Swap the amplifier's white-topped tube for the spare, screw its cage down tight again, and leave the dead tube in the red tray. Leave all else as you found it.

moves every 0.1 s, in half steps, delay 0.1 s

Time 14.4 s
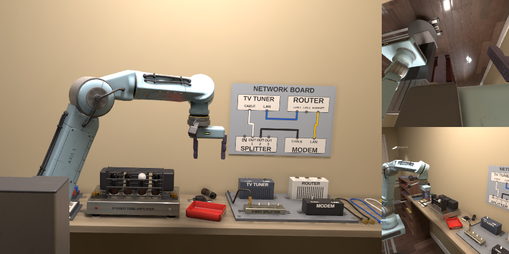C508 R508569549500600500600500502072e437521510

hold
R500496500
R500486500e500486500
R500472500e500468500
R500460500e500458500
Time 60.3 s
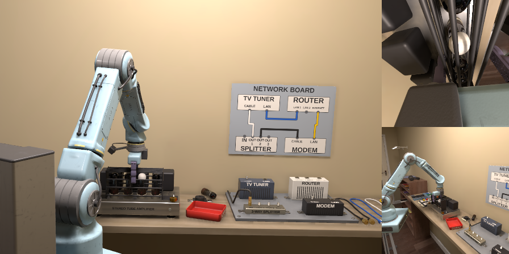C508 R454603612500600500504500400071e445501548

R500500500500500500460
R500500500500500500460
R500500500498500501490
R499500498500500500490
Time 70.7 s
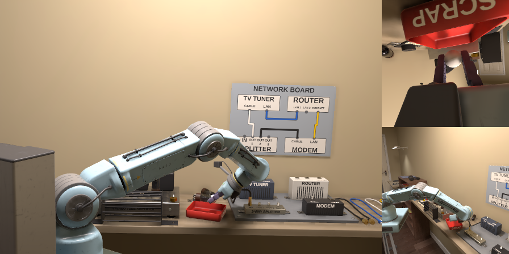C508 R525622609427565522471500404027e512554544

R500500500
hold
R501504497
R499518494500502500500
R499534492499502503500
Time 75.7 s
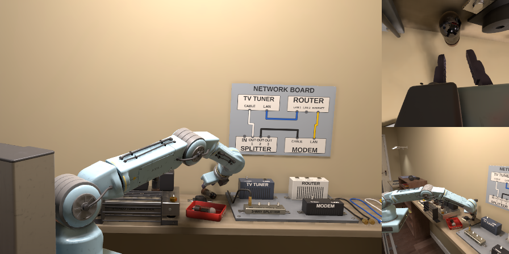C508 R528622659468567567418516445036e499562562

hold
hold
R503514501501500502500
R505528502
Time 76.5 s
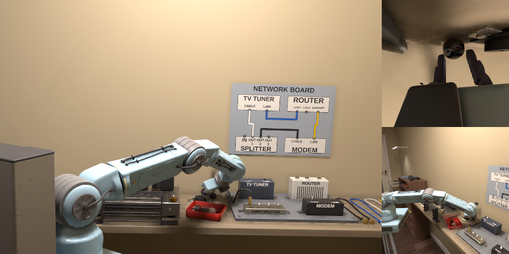C508 R529630660467567566419515444036e500570563

R497512497502500499500
hold
hold
R500498500500500500463
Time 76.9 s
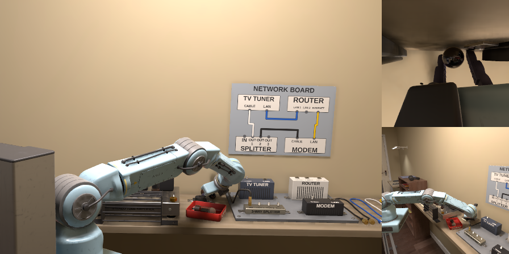C508 R528632660467567567419516444036e500570563

hold
hold
hold
hold
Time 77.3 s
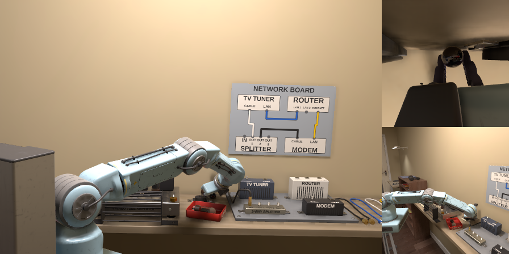C508 R528632660467567567419516444027e500570563

hold
hold
R499488498498500501500
R503476497497504503500
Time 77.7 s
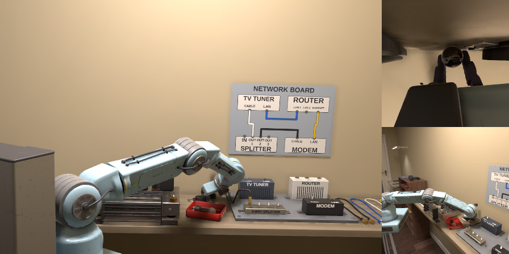C508 R528632660467567567419516444027e500570563

R514474487496516506500
R529478478492526512500
R540486471491530515500
R540500471492530512500
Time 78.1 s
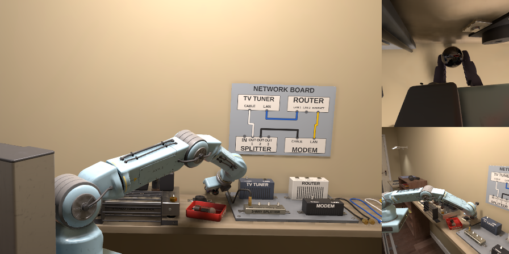C508 R532626656472568568411508455027e501564561

R528510479493524510500
R513510490496516506500
R505510498497508503500
hold
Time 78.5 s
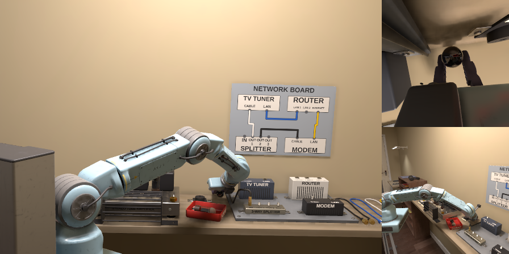C508 R537628653479569569405500470027e502560558

hold
hold
R500510500503502501500
R500518500
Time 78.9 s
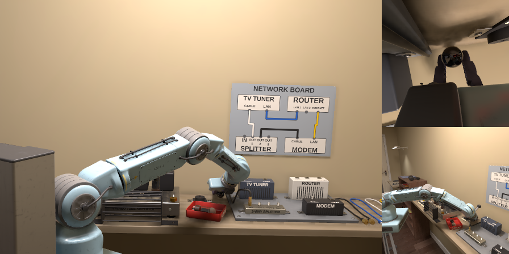C508 R538629653479569569404500470027e502561558

R499520498
R500514500500500500510
R500508500500500500508
hold
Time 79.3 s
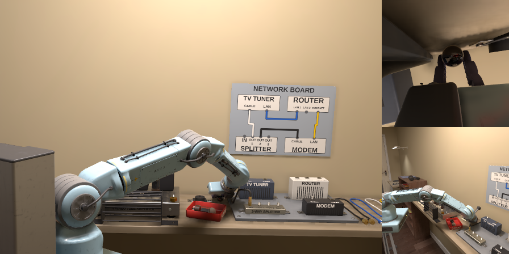C508 R538633652479568570404500471033e503563558

hold
hold
hold
R503484501
R506468499
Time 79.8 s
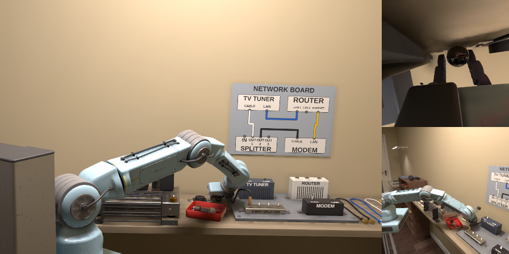C508 R538632652479568570404500471035e503563558

R507452492
R508450483
R506472480
R506498480
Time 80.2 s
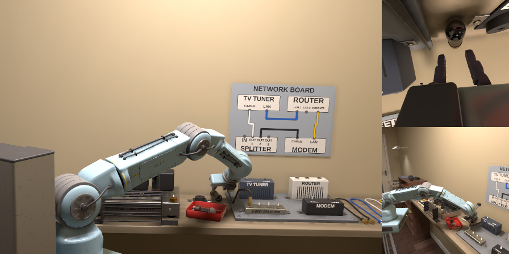C508 R539623650479568570404500471035e503557556

hold
R503502497
hold
hold
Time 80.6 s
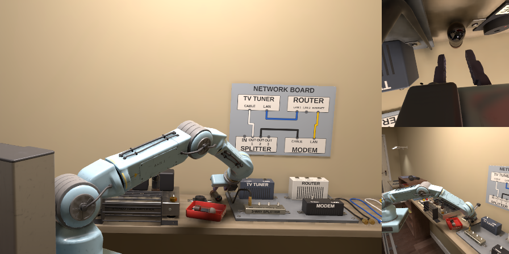C508 R540623648479568570404500471035e504555554

R492514497502502499500
R484528494503504501500
R487534495503504501500
R495536498
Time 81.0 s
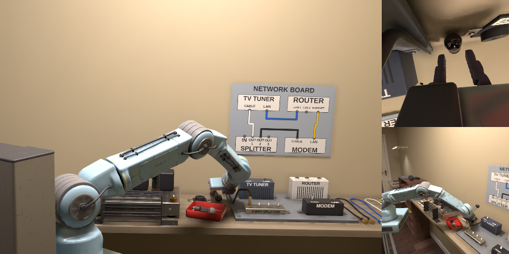C508 R538627647480567571404500473035e505555553

R497532499
R495524498500500500465
R495514498
hold
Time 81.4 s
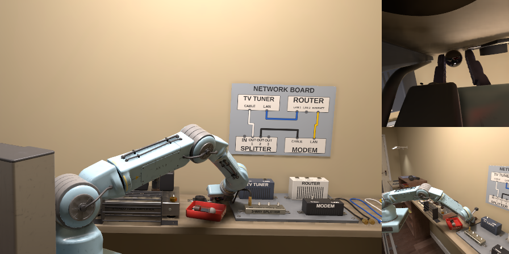C508 R537633647480567572404500473032e506558553

hold
hold
hold
R501500502
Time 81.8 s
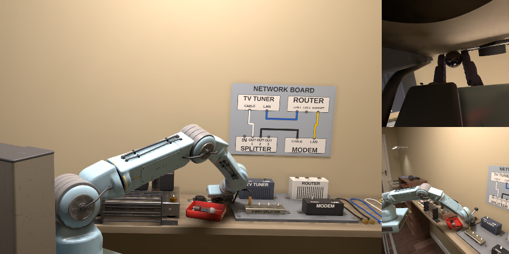C508 R537633647480567572404500473027e506558553

R501490502
R500478500499498498500
R498468495500488491500
R495466485503478483500
R488460464506466473500
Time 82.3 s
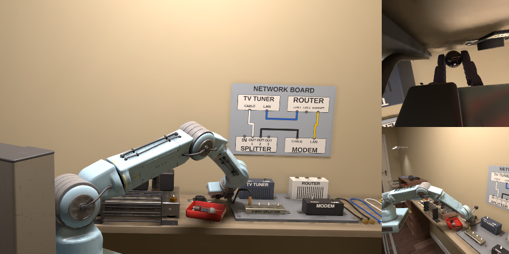C508 R536630646479568571405503470027e505555553

R477454445507454466500
R470450428508448464500
R463450418509446463500
R459450413510446465500
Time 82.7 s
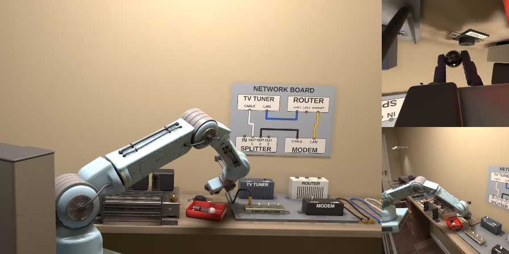C508 R532620635474570567422526443027e507543542

R454454413512444464500e504438417
R450456415513442466500e502446418
R449456417515442465500
R447456423516442467500
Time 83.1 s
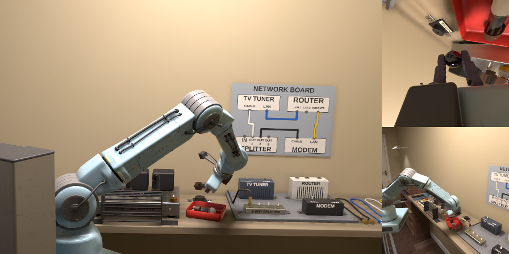C508 R523610616467572561462549422027e508529525

R444458424518440468500
R443460432519440469500
R441462439521440469500
R440462446522440470500
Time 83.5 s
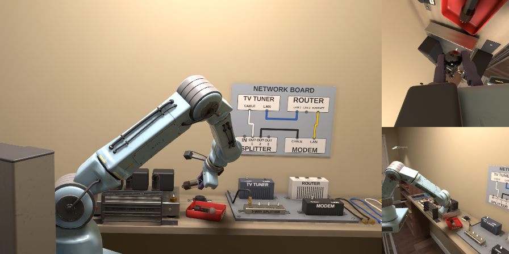C508 R511601600459573555511563423027e505519510

R442464454523440472500
R440468464523440472500
R440470470525440473500e496494462
R439472477527440477500
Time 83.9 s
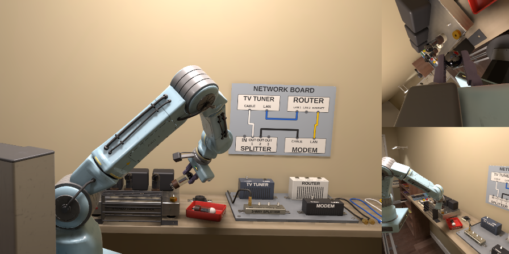C508 R498593590452574547555567450027e502513499

R442476484528440479500
R441478496529440478500
R442482502530442480500
R443486510529440482500
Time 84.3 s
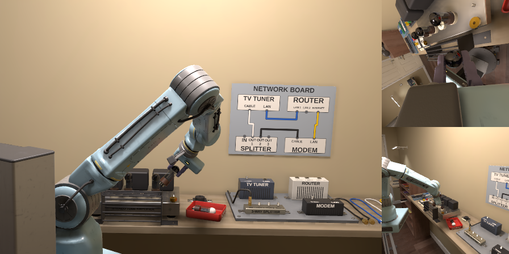C508 R485587586446574539580560497027e503514494

R446490516530442484500
R447494524533442485500
R447500528535442484500
R451508538535442486500
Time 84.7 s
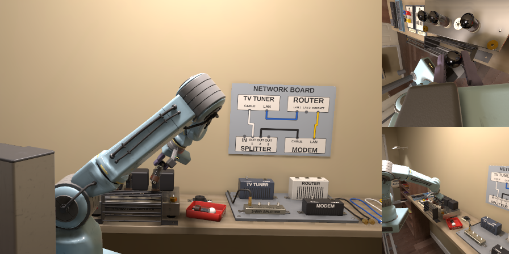C508 R473585590439573531577544546027e508519498

R455514540534444489500
R459524540535444491500
R465534538535446491500
R478540530531454495500
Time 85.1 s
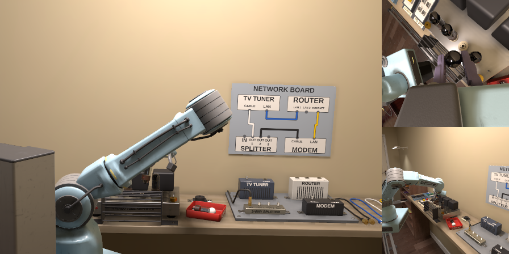C508 R462588598434572522550520584027e514530510

R489540518524464496500
R494528507516480497500
R496516502508490499500
R500508500
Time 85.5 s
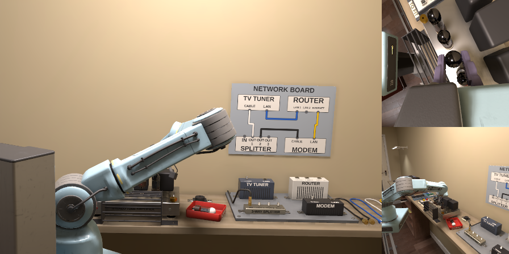C508 R459596603431571517525501597027e518541519

R500504500500498500500
hold
R500498500
hold
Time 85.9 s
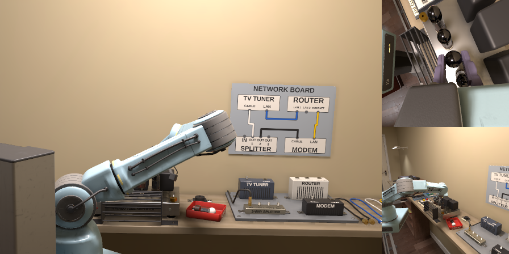C508 R459597603431571516523500597027e518542519

hold
R500510500503500497500
R498520501506498493500
R498518501504498494500
R501514502
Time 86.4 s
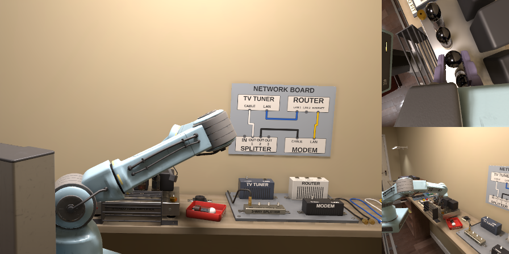C508 R459599603433572517522498598027e518542520

R502512499
R500512500
R500510500
R500510500
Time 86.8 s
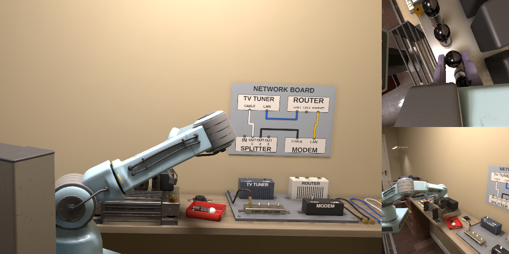C508 R459602603433573517522497598027e518543520

hold
hold
hold
R500506500
R500512500
